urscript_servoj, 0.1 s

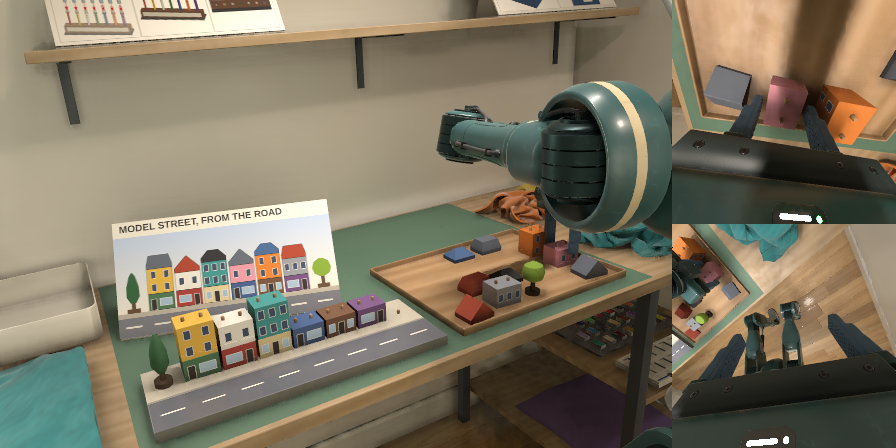R joints 137 66 -108 118 122 -98 60, 347 -262 1098, 1 12 -99, -12 -99 -12, 110. L joints 87 8 -103 79 90 -77 -5, 474 -13 827, 0 1 -100, 97 25 0, 55. Torso joints 350. Base. Camera -556 619 1290, 94 -13 -32, -16 -98 -7
servoj([2.3859, 1.1501, -1.8863, 2.0516, 2.1312, -1.7065, 1.0395]) # right
rq_move(0) # right
servoj([1.5241, 0.1453, -1.7971, 1.3751, 1.5686, -1.3391, -0.0838]) # left
rq_move(128) # left
set_torso([0.350])
set_base([0.000, 0.000, 0.0000])

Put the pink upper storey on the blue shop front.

servoj([1.5023, 0.1404, -1.8067, 1.3628, 1.5515, -1.3226, -0.0832]) # left
set_base([0.000, 0.000, 0.0001])
